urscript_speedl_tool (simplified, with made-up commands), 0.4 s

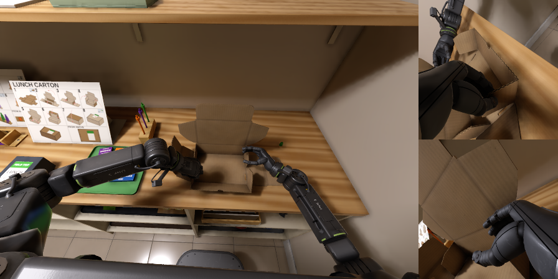R 152 535 362, -99 11 9, 8 -13 99, 39, tips 12 13 105, 18 67 108, 4 61 106, -6 65 104, -33 105 69. L -71 550 279, -9 97 23, -99 -10 5, 4, tips 15 -36 103, 18 -48 103, 3 -57 106, -11 -58 102, -23 -60 92. Base. Head 3 50. Camera 631, 0 77 64, 100 0 0

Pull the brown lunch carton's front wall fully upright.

right: speedl(in_tool([0.000, 0.000, 0.000, 0.00, 0.00, 0.00]), a=5)
right: rq_move(132)
right: set_thumb([0.000, 0.000, 0.000])
right: set_index([0.000, 0.000, 0.000])
right: set_middle([0.000, 0.000, 0.000])
right: set_ring([0.000, 0.000, 0.000])
right: set_little([-0.001, 0.002, -0.005])
left: speedl(in_tool([0.000, 0.000, 0.000, 0.00, 0.00, 0.00]), a=5)
left: rq_move(255)
left: set_thumb([-0.001, -0.015, -0.007])
left: set_index([0.000, 0.000, 0.000])
left: set_middle([0.000, 0.000, 0.000])
left: set_ring([0.000, 0.000, 0.000])
left: set_little([0.000, 0.000, 0.000])
set_base([0.000, 0.000, 0.000])
set_head([0.00, 0.00])
